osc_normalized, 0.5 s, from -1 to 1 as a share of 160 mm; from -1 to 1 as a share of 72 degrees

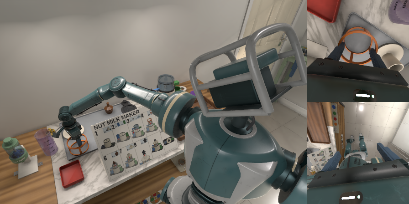R 333 -116 1419, 0 0 -100, 0 -100 0, 110. L -192 702 924, 1 0 -100, 6 100 0, 76. Base. Camera -415 -67 1734, 59 52 -62, 66 -75 0

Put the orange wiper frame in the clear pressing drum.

[0.000, 0.000, 0.000, 0.000, 0.000, 0.000, -1.00, 0.214, -0.034, 0.270, 0.000, -0.001, -0.063, -0.45, 0.000, 0.000, 0.000]
